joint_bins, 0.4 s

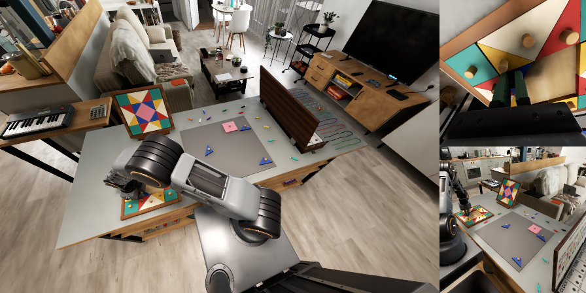R joints -55 51 87 0 41 -18, 357 423 33, 1 1 -100, 96 -29 0, 12. Torso joints 518. Base. Camera 9 142 736, 55 -20 -81, -34 -94 0

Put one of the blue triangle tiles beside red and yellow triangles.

128 128 128 129 128 127 72 128 128 128 128
